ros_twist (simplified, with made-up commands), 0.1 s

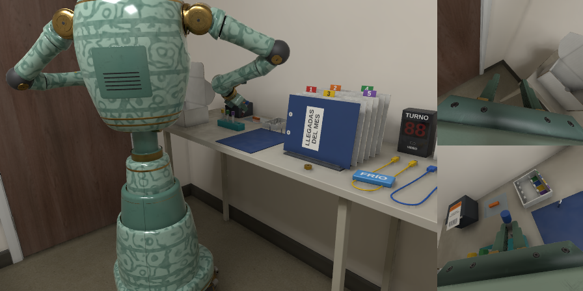R 323 -396 107, 59 -48 -65, -76 -59 -26, 11. L 438 265 164, 78 -24 -58, -18 -97 17, 45. Base. Camera -1213 -379 437, 95 7 -32, 6 -100 -5

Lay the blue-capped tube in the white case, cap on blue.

right_twist: {linear: {x: 0.037, y: -0.126, z: 0.021}, angular: {x: 1.05, y: 0.29, z: -1.23}}
right_gripper: {position: 0.000}
left_twist: {linear: {x: 0.000, y: 0.000, z: 0.000}, angular: {x: 0.00, y: 0.00, z: 0.00}}
left_gripper: {position: 0.045}
cmd_vel: {linear: {x: 0.000, y: 0.000}, angular: {z: 0.00}}
